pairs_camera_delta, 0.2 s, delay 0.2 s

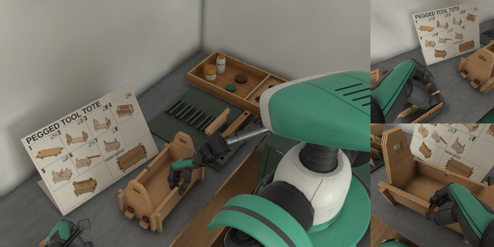R -24 224 1281, -15 94 32, -86 -28 42, 7, tips 15 34 126, 22 57 123, 4 56 122, -12 69 122, -28 71 110. L -271 308 1024, 38 39 84, 65 53 -54, 20, tips 15 -22 124, 15 -71 125, 6 -44 74, -10 -40 66, -21 -39 60. Base. Camera 1131, 0 -71 -70

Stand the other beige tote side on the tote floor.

R: position x=+3 y=-24 z=-24 grip=+5 thumb thumb_x=+0 thumb_y=-2 thumb_z=+0 index index_x=+0 index_y=+4 index_z=+0 middle middle_x=+0 middle_y=+4 middle_z=+0 ring ring_x=+0 ring_y=+3 ring_z=+0 little little_x=+0 little_y=+3 little_z=+0 | L: position x=+0 y=+0 z=+0 grip=-1 thumb thumb_x=+0 thumb_y=+0 thumb_z=+0 index index_x=+0 index_y=+0 index_z=+0 middle middle_x=+0 middle_y=+1 middle_z=+0 ring ring_x=+0 ring_y=+0 ring_z=+0 little little_x=+1 little_y=+0 little_z=-1
